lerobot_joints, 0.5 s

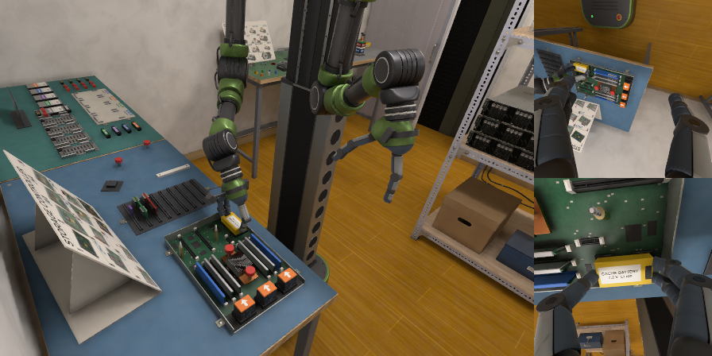R joints -43 6 73 33 -52 125, 383 128 36, 0 0 -100, -10 -99 0, 69, tips 0 -41 144, 12 45 146, -12 45 146. L joints 56 -15 142 -5 -100 -146, 256 426 303, 19 -26 -95, 5 97 -26, 126, tips 0 75 145, 12 -74 147, -12 -74 146. Torso joints 827. Base. Camera 872 681 702, -62 -55 -57, -70 71 7
{"right_j1.pos": -43.2, "right_j2.pos": 5.8, "right_j3.pos": 73.5, "right_j4.pos": 32.6, "right_j5.pos": -51.7, "right_j6.pos": 124.9, "right_grip.pos": 55, "right_thumb_x.pos": 0.0, "right_thumb_y.pos": -41.4, "right_thumb_z.pos": 144.4, "right_index_x.pos": 11.5, "right_index_y.pos": 44.9, "right_index_z.pos": 146.3, "right_middle_x.pos": -11.5, "right_middle_y.pos": 45.0, "right_middle_z.pos": 146.4, "left_j1.pos": 56.1, "left_j2.pos": -15.4, "left_j3.pos": 142.3, "left_j4.pos": -5.4, "left_j5.pos": -100.2, "left_j6.pos": -145.7, "left_grip.pos": 100, "left_thumb_x.pos": 0.0, "left_thumb_y.pos": 74.7, "left_thumb_z.pos": 145.3, "left_index_x.pos": 11.5, "left_index_y.pos": -74.1, "left_index_z.pos": 146.5, "left_middle_x.pos": -11.5, "left_middle_y.pos": -73.8, "left_middle_z.pos": 146.4, "t1.pos": 827.5, "forward.pos": 0.0, "left.pos": 0.0, "turn_left.pos": 0.0}

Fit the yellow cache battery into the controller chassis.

{"right_j1.pos": -43.2, "right_j2.pos": 7.1, "right_j3.pos": 68.5, "right_j4.pos": 34.2, "right_j5.pos": -48.8, "right_j6.pos": 122.3, "right_grip.pos": 43, "right_thumb_x.pos": 0.0, "right_thumb_y.pos": -8.3, "right_thumb_z.pos": 135.9, "right_index_x.pos": 11.5, "right_index_y.pos": 15.7, "right_index_z.pos": 141.3, "right_middle_x.pos": -11.5, "right_middle_y.pos": 15.8, "right_middle_z.pos": 141.5, "left_j1.pos": 55.9, "left_j2.pos": -15.2, "left_j3.pos": 142.2, "left_j4.pos": -5.5, "left_j5.pos": -100.3, "left_j6.pos": -145.5, "left_grip.pos": 100, "left_thumb_x.pos": 0.0, "left_thumb_y.pos": 74.1, "left_thumb_z.pos": 145.6, "left_index_x.pos": 11.5, "left_index_y.pos": -74.1, "left_index_z.pos": 146.3, "left_middle_x.pos": -11.5, "left_middle_y.pos": -73.7, "left_middle_z.pos": 146.4, "t1.pos": 827.0, "forward.pos": 0.0, "left.pos": 0.0, "turn_left.pos": 0.0}
